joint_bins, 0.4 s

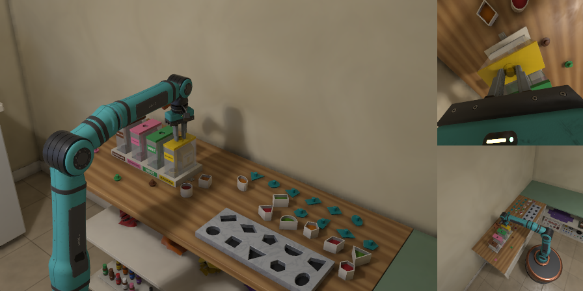R joints -26 3 88 0 88 -69, 627 280 185, 0 1 -100, -100 -9 0, 24. Base. Camera -104 -1220 1103, 45 74 -50, 86 -51 2

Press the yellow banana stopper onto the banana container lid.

128 128 119 128 137 125 57 128 128 128
